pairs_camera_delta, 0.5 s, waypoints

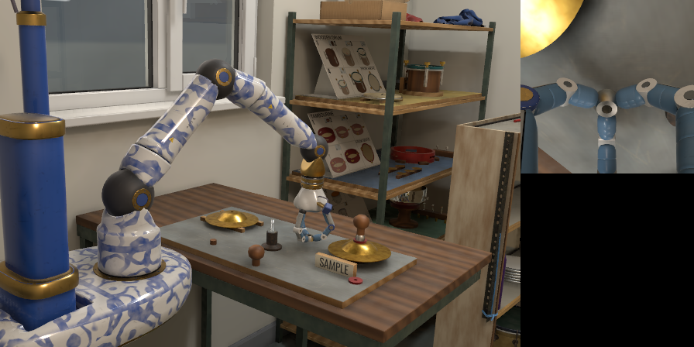R 131 180 1595, -4 97 23, -99 -7 12, 18, tips 0 -18 132, 15 9 132, -14 8 132. Base. Camera 1433, 3 -97 -23

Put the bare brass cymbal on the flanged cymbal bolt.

position x=+27 y=+10 z=+25 rotation rx=+0.2 ry=+0.1 rz=-0.2 grip=-15 thumb thumb_x=+0 thumb_y=+6 thumb_z=-3 index index_x=-8 index_y=-5 index_z=-5 middle middle_x=+7 middle_y=-3 middle_z=-4
